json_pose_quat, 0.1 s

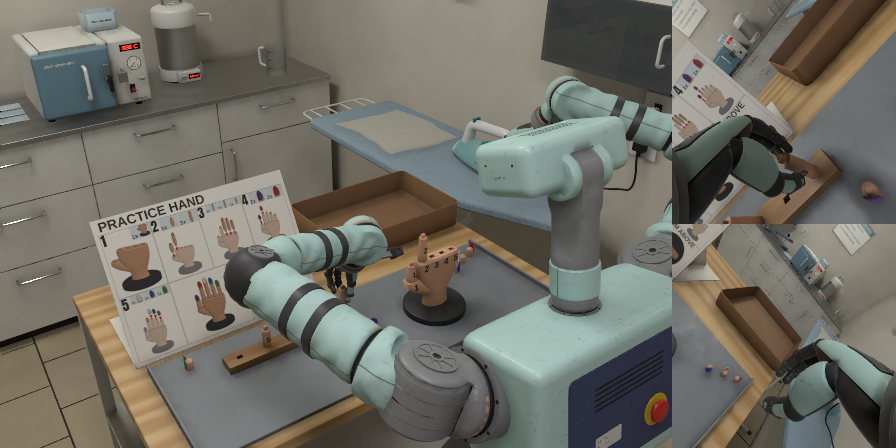R 517 -365 274, 0 0 -100, 100 9 0, 28, tips 13 19 104, 18 60 105, 3 60 105. L 566 52 85, 0 1 -100, -100 1 0, 28, tips 12 -19 104, 18 -59 105, 4 -60 105. Base. Camera -397 649 881, 75 -45 -49, -53 -85 -3
{"right": {"position": [0.517, -0.365, 0.274], "rotation": [0.001, -0.674, -0.739, 0.002], "gripper": 0.028, "thumb": [0.013, 0.019, 0.104], "index": [0.018, 0.060, 0.105], "middle": [0.003, 0.060, 0.105]}, "left": {"position": [0.566, 0.052, 0.085], "rotation": [0.003, -0.703, 0.712, 0.002], "gripper": 0.028, "thumb": [0.012, -0.019, 0.104], "index": [0.018, -0.059, 0.105], "middle": [0.004, -0.060, 0.105]}, "base": [0.000, 0.000, 0.000]}

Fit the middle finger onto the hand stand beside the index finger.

{"left": {"position": [0.567, 0.051, 0.085], "gripper": 0.023, "thumb": [0.012, -0.024, 0.104], "index": [0.018, -0.055, 0.105], "middle": [0.004, -0.055, 0.105]}}
